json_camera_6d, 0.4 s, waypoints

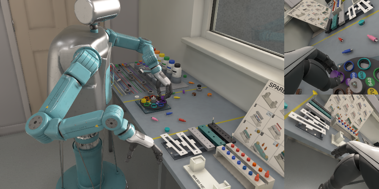R 3 246 995, -1 89 45, 100 1 1, 96, tips 15 -12 123, 23 106 124, 6 106 125. L 116 8 1466, -1 89 45, -82 -27 50, 18, tips 15 -30 124, 24 -62 126, 6 -64 125. Base. Camera 725, 1 -89 -45
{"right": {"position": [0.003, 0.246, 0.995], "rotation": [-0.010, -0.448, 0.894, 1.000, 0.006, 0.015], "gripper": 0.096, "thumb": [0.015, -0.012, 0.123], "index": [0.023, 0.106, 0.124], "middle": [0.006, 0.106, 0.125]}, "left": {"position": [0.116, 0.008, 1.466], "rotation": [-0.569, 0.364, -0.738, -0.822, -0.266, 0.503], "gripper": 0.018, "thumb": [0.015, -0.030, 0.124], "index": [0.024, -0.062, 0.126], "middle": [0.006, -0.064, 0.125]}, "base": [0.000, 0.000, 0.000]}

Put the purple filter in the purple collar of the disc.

{"right": {"position": [0.004, 0.246, 0.995], "rotation": [-0.010, -0.448, 0.894, 1.000, 0.006, 0.015], "gripper": 0.096, "thumb": [0.015, -0.012, 0.123], "index": [0.023, 0.105, 0.124], "middle": [0.006, 0.106, 0.125]}, "left": {"position": [0.115, 0.021, 1.472], "rotation": [-0.569, 0.364, -0.738, -0.822, -0.266, 0.503], "gripper": 0.003, "thumb": [0.016, -0.042, 0.121], "index": [0.023, -0.055, 0.124], "middle": [0.006, -0.060, 0.123]}, "base": [0.000, 0.000, 0.000]}
